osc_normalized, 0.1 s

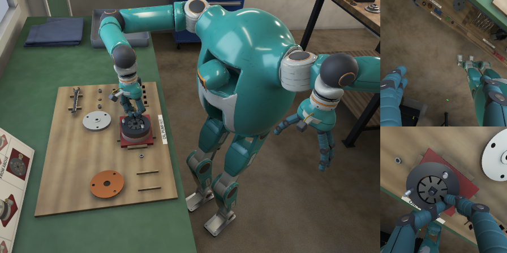R 410 -128 94, -8 5 -100, 18 -98 -6, 9, tips 0 -6 141, 12 9 146, -12 31 146. L 233 399 265, 1 0 -100, 0 -100 0, 126, tips 0 75 145, 12 -74 147, -12 -74 147. Base. Camera 825 577 822, -51 -51 -69, -75 65 7

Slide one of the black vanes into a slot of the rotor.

[-0.001, 0.000, 0.003, 0.000, 0.000, 0.000, 0.92, 0.000, 0.000, 0.000, 0.000, 0.000, 0.000, 0.000, 0.000, 0.000, 0.000, 0.000, 0.000, 0.000, 0.000, 0.000, -1.00, 0.000, 0.000, 0.000, 0.000, 0.000, 0.000, 0.000, 0.000, 0.000, 0.000, 0.000, 0.000]
